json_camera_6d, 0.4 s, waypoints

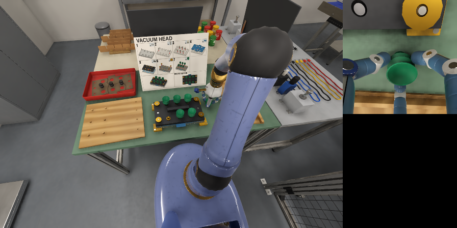R 216 -67 757, 0 53 85, 38 -78 49, 35, tips 0 -23 146, 22 13 146, -23 14 147. Base. Head -9 57. Camera 635, 0 -54 -84
{"arm": {"position": [0.216, -0.067, 0.757], "rotation": [-0.925, -0.321, 0.204, 0.381, -0.782, 0.493], "gripper": 0.035, "thumb": [0.000, -0.023, 0.146], "index": [0.022, 0.013, 0.146], "middle": [-0.023, 0.014, 0.147]}, "base": [0.000, 0.000, 0.000], "head": [-0.150, 1.001]}

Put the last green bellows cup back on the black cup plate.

{"arm": {"position": [0.205, -0.108, 0.682], "rotation": [-0.858, -0.433, 0.277, 0.514, -0.726, 0.457], "gripper": 0.020, "thumb": [0.000, -0.020, 0.145], "index": [0.019, 0.012, 0.145], "middle": [-0.020, 0.011, 0.145]}, "base": [0.000, 0.000, 0.000], "head": [-0.149, 0.999]}
